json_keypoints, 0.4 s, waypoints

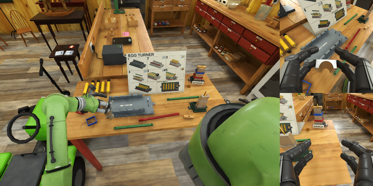R 243 -755 130, 81 -41 -42, -45 -89 0, 69, tips 18 -43 146, 18 43 146, -18 43 146, -18 -42 146. L 564 -109 198, 25 -73 -64, -95 -32 0, 35, tips 18 26 147, 18 -26 147, -18 -29 147, -18 29 147. Base. Camera 101 -40 734, 59 -34 -73, -50 -86 0
{"right": {"points": [146.0, -705.2, 180.0, 263.5, -714.8, 130.1, 223.0, -794.4, 129.9], "thumb": [18.4, -42.5, 146.1], "index": [18.4, 42.8, 146.1], "middle": [-18.4, 42.9, 146.1], "ring": [-18.4, -42.4, 146.3]}, "left": {"points": [534.8, -22.2, 275.3, 537.9, -118.3, 198.3, 590.5, -100.6, 198.3], "thumb": [18.4, 25.8, 146.5], "index": [18.4, -25.7, 147.0], "middle": [-18.4, -29.1, 147.0], "ring": [-18.4, 28.9, 146.9]}, "base": [0.0, 0.0, 0.000]}

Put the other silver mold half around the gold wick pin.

{"right": {"points": [145.9, -706.7, 178.9, 263.5, -716.1, 129.0, 223.0, -795.8, 128.7], "thumb": [18.4, -42.7, 146.1], "index": [18.4, 43.1, 146.1], "middle": [-18.4, 43.3, 146.1], "ring": [-18.4, -42.7, 146.3]}, "left": {"points": [534.6, -23.7, 275.9, 537.8, -119.6, 198.7, 590.3, -101.9, 198.8], "index": [18.4, -26.4, 146.6], "middle": [-18.4, 0.4, 137.0], "ring": [-18.4, 2.4, 137.9]}, "base": [0.0, -95.4, 0.000]}
